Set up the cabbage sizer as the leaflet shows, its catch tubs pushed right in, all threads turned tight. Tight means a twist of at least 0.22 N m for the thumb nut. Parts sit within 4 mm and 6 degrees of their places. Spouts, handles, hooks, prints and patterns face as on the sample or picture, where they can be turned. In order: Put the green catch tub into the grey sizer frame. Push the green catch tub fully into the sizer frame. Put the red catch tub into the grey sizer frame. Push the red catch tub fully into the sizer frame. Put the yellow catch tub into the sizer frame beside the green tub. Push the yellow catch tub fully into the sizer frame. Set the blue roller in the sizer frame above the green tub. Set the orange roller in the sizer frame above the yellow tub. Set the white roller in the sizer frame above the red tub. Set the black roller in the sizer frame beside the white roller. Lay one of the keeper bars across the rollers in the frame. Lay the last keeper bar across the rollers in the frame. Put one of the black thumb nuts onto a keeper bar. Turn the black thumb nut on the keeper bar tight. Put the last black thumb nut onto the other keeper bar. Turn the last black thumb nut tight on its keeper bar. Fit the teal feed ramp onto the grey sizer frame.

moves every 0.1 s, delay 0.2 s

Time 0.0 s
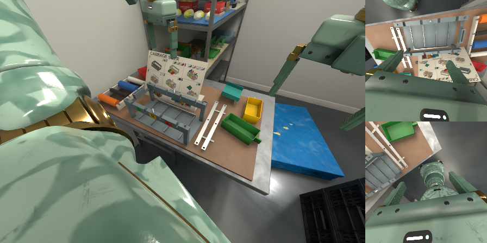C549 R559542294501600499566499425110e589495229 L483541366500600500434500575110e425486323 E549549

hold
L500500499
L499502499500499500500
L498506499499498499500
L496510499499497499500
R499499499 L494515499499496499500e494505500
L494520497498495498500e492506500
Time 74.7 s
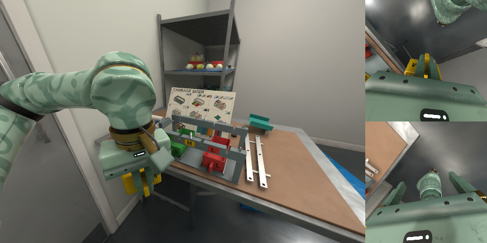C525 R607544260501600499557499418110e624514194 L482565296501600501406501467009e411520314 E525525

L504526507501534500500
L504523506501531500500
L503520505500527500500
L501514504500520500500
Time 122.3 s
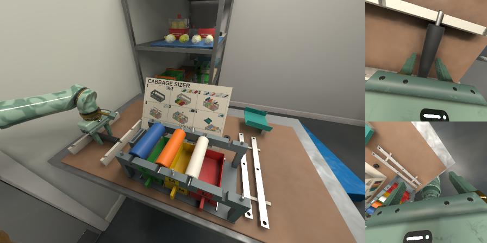C539 R606540285501600499567499426110e627508219 L410606350500600501469501405049e376541286 E518539

L500499500500500500460
L500499499500500500460
L500499500500500500490
L500499500500500500490
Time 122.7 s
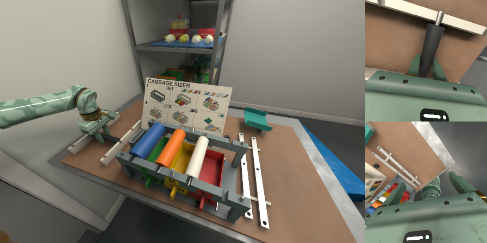C539 R606540285501600499567499426110e627508219 L410606350500600501469501405029e376541286 E518539

L500499500501500500490
hold
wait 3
L500490500
L501481500
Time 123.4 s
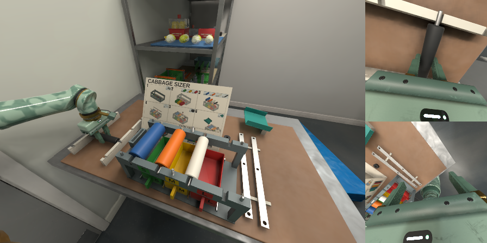C539 R606540285501600499567499426110e627508219 L410606350500600501469501405029e376541286 E518539

L506473498
L513469494500497500500
L524469489500488500500
L535472486499478500500
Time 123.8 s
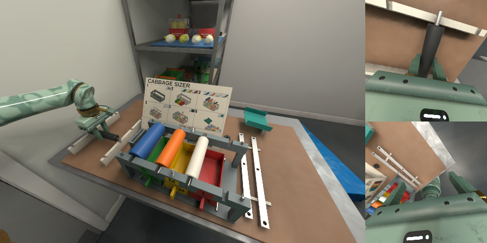C539 R606540285501600499567499426110e627508219 L412598350500600502470502405029e376539286 E518539

L540475484499471500500e507491511
L540476484500467500500e509489512
L539475484500465500500
L539476484500465500500
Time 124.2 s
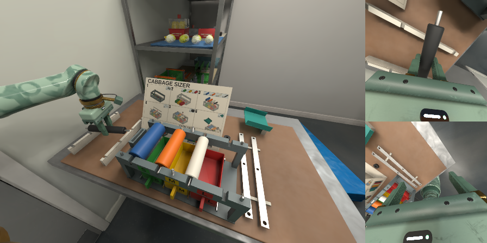C539 R606540285501600499567499426110e627508219 L427586344499600501504501400029e379535290 E518539

L539477484500464500500
L539476484500464500500
L539476483500465500500
L540477483500465500500
